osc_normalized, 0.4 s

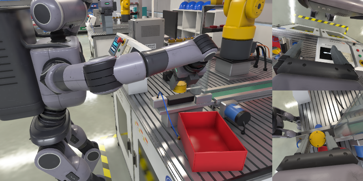R 479 -360 178, 3 61 -79, 100 -5 0, 51. L 275 -52 355, 0 0 -100, 0 100 0, 94. Camera 136 -955 468, 25 87 -42, 96 -29 -3

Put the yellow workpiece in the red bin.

[0.146, -0.460, -0.220, -0.007, -0.001, -0.070, 0.13, 0.000, 0.000, 0.000, 0.000, 0.000, 0.000, -1.00]
